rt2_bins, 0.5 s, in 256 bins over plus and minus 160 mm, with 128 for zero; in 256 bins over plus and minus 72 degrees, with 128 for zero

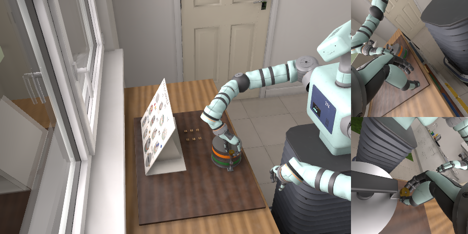R 464 -22 930, -1 1 -100, -76 64 1, 21, tips 13 22 105, 20 57 106, 5 56 105. L 351 219 965, 0 0 -100, -9 100 0, 30, tips 13 -18 105, 20 -60 105, 5 -61 105. Base. Camera 817 1014 1954, -8 -79 -61, -99 14 -4

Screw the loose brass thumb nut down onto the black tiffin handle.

0 127 126 127 127 127 35 242 129 133 125 127 129 127 128 129 127 128 127 128 128 128 128 161 128 128 128 128 128 128 128 128 128 128 128 128
